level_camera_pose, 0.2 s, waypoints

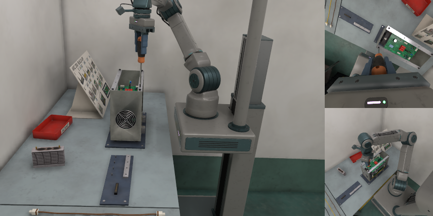R -71 225 1140, 0 100 -1, -58 0 82, 32. Base. Camera 639, 2 38 93, 100 -6 0
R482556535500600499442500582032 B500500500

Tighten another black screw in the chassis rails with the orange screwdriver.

R482556535500600500403500522022
